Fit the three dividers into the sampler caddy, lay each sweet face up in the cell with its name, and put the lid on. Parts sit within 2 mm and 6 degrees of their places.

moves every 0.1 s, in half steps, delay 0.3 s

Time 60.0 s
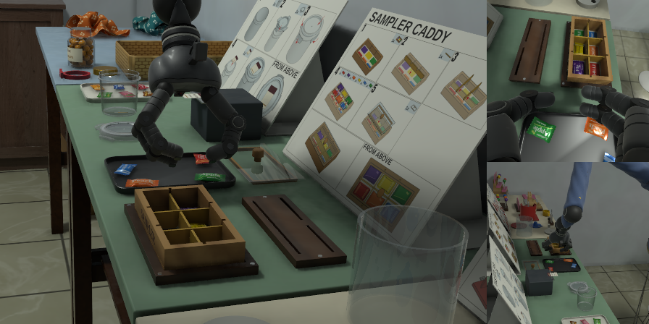C519 R487584491517580443406496466038t500469659i515529660m485530661e454430472

R499516587543514513500
R496514573536512511500
R496510556529510509500
R498508537520508508500
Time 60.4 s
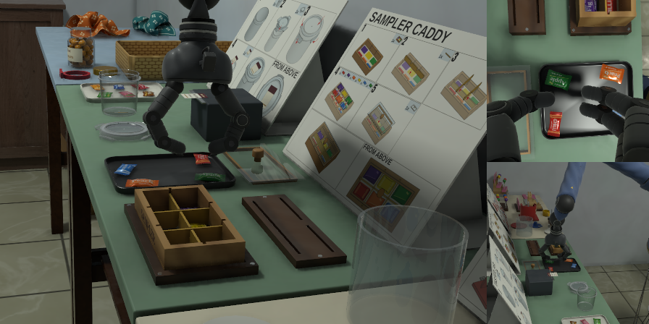C519 R486589516502597477402497478038t500469659i515529660m485530661e460437453

R498504520512504504500
hold
R497498503
hold
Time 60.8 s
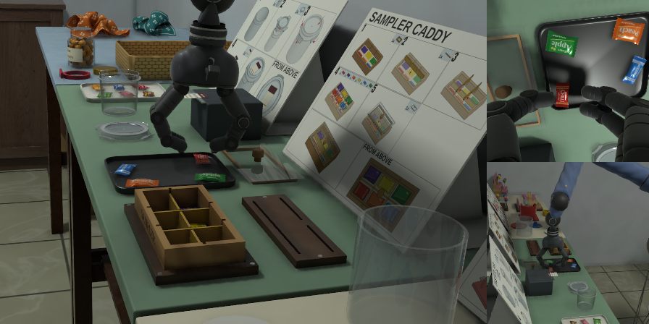C519 R486592528495600496401495484038t500469659i515529660m485530661e464446443

hold
R499504503
R499508504
R499508504
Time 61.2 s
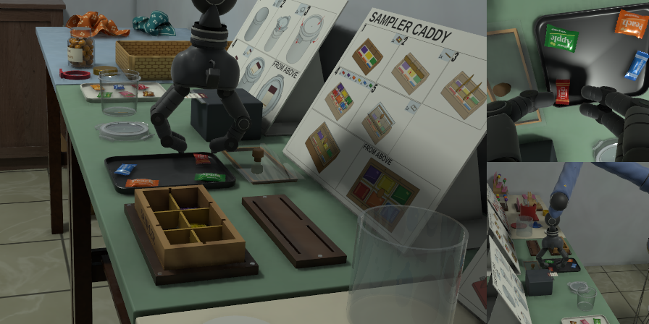C519 R486592530494600499401494485038t500469659i515529660m485530661e464447441

R499504503
R494502500
R487500498e498498501
R482500496
